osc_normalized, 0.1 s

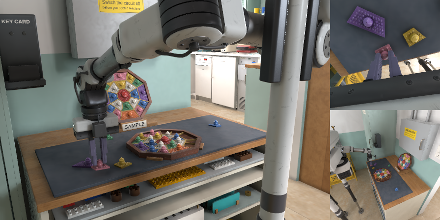R 429 478 51, 0 0 -100, 17 -99 0, 15. Base. Camera -309 513 365, 93 -29 -24, -30 -95 -3

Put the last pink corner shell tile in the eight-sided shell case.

[0.017, -0.067, 0.057, 0.001, 0.000, -0.056, 0.99, 0.000, 0.000, 0.000]
